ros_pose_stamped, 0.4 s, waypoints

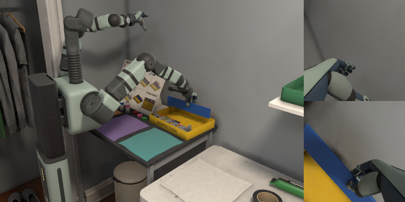R 656 -146 114, 9 11 -99, 95 29 12, 0, tips 13 34 103, 21 46 104, 3 47 105, -10 46 102. L 546 138 560, 79 18 -58, -44 -49 -75, 80, tips 12 7 104, 18 -85 106, 3 -86 105, -11 -86 102. Base. Camera -382 -1270 757, 53 76 -38, 82 -57 0
right_pose: {position: {x: 0.6563, y: -0.1455, z: 0.1135}, orientation: {x: 0.591, y: 0.804, z: 0.071, w: 0.006}}
right_gripper: {position: 0.0004}
right_thumb: {thumb_x: 0.0131, thumb_y: 0.0337, thumb_z: 0.1032}
right_index: {index_x: 0.0211, index_y: 0.0464, index_z: 0.1041}
right_middle: {middle_x: 0.0032, middle_y: 0.0471, middle_z: 0.1045}
right_ring: {ring_x: -0.0105, ring_y: 0.0462, ring_z: 0.1025}
left_pose: {position: {x: 0.5460, y: 0.1384, z: 0.5599}, orientation: {x: -0.791, y: 0.407, z: -0.349, w: 0.296}}
left_gripper: {position: 0.0797}
left_thumb: {thumb_x: 0.0124, thumb_y: 0.0068, thumb_z: 0.1040}
left_index: {index_x: 0.0178, index_y: -0.0852, index_z: 0.1056}
left_middle: {middle_x: 0.0032, middle_y: -0.0859, middle_z: 0.1050}
left_ring: {ring_x: -0.0108, ring_y: -0.0864, ring_z: 0.1019}
base: {forward: 0.0000, left: 0.0000, turn_left: 0.000}

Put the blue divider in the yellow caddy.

right_pose: {position: {x: 0.6569, y: -0.1458, z: 0.1030}, orientation: {x: 0.591, y: 0.803, z: 0.072, w: 0.006}}
right_gripper: {position: 0.0000}
right_thumb: {thumb_x: 0.0144, thumb_y: 0.0570, thumb_z: 0.0908}
right_index: {index_x: 0.0171, index_y: 0.0325, index_z: 0.0971}
right_middle: {middle_x: 0.0035, middle_y: 0.0433, middle_z: 0.1026}
right_ring: {ring_x: -0.0095, ring_y: 0.0405, ring_z: 0.1001}
left_pose: {position: {x: 0.5458, y: 0.1384, z: 0.5600}, orientation: {x: -0.791, y: 0.407, z: -0.349, w: 0.296}}
left_gripper: {position: 0.0796}
left_thumb: {thumb_x: 0.0124, thumb_y: 0.0066, thumb_z: 0.1040}
left_index: {index_x: 0.0178, index_y: -0.0853, index_z: 0.1048}
left_middle: {middle_x: 0.0033, middle_y: -0.0861, middle_z: 0.1049}
left_ring: {ring_x: -0.0109, ring_y: -0.0865, ring_z: 0.1019}
